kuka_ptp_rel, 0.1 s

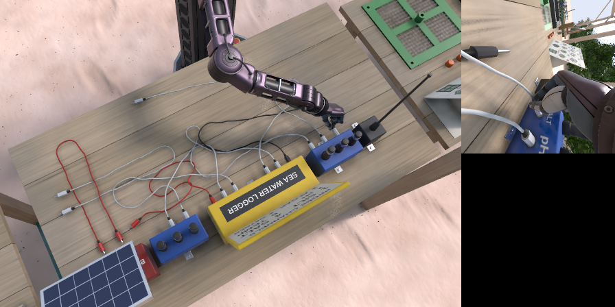R joints 79 40 -98 76 86 -25 -50, 645 -138 43, 54 -14 -83, 25 97 0, 0, tips 13 32 105, 14 45 106, 5 37 57, -8 34 51, -17 33 46. Torso joints 636. Base. Camera 707 -779 1231, -18 26 -95, 70 71 6

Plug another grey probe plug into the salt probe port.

PTP_REL {A1 -0.02, A2 0.05, A3 0.11, A4 -0.13, A5 0.33, A6 -0.08, A7 -0.42}
SET_thumb({thumb_x 0.0, thumb_y 2.0, thumb_z 0.0})
SET_index({index_x 1.0, index_y -2.0, index_z -0.9})
SET_ring({ring_x 0.1, ring_y -0.1, ring_z -1.5})
